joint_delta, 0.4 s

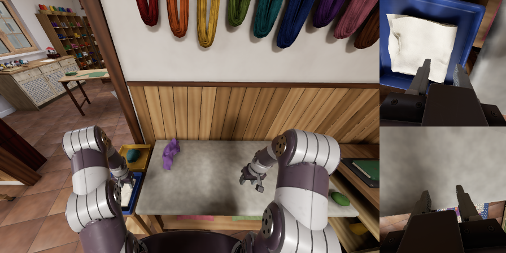R joints 22 11 33 108 6 24 -28, 386 -302 966, 8 1 -100, 0 -100 -1, 50. L joints 26 42 5 115 -18 15 -8, 400 377 889, 2 10 -100, 0 -100 -10, 45. Torso joints 740. Base. Camera 39 12 1629, 78 0 -63, 0 -100 1

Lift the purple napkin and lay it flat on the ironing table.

R500500500500500500501500 L443407469558642582418500 B500500500
